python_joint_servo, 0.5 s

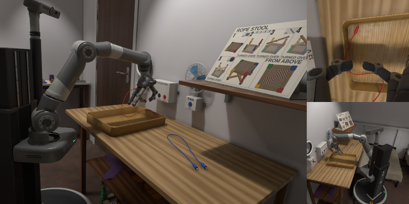R joints -32 23 11 77 -35 87 162, 554 373 140, 17 2 -99, -79 -59 -15, 22, tips 0 -24 158, 30 125 157, 0 21 160, -30 125 157. Torso joints 468. Base. Camera 569 -978 439, 2 98 -22, 100 0 8
arm.servo_j([-0.553, 0.399, 0.189, 1.336, -0.619, 1.519, 2.827])
arm.gripper.move(0.022)
arm.move_thumb(0.000, -0.024, 0.158)
arm.move_index(0.030, 0.125, 0.157)
arm.move_middle(0.000, 0.021, 0.160)
arm.move_ring(-0.030, 0.125, 0.157)
torso.move(0.468)
base.move(0.000, 0.000, 0.000)

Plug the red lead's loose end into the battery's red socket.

arm.servo_j([-0.462, 0.453, 0.278, 1.370, -0.483, 1.259, 2.803])
arm.gripper.move(0.015)
arm.move_thumb(0.000, -0.023, 0.158)
arm.move_index(0.030, 0.123, 0.158)
arm.move_middle(0.000, 0.019, 0.160)
arm.move_ring(-0.030, 0.123, 0.157)
